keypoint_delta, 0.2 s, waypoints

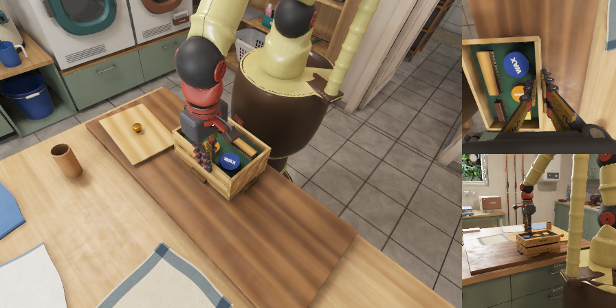R -19 510 415, 5 100 7, -70 8 -71, 8. Camera 1505, 6 76 65, 100 -8 0

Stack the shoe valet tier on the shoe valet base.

R501501505493500491504499502
